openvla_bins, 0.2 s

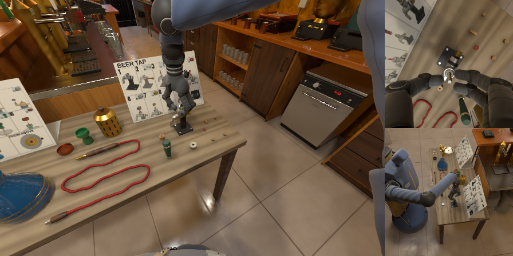R -62 -77 663, 1 71 71, 81 41 -42, 19, tips 0 -22 159, 15 20 160, -15 20 160. Head 2 45. Camera 538, 0 -71 -71

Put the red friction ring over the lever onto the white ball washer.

128 123 123 128 128 128 35 128 127 128 128 130 129 128 128 128 128 128
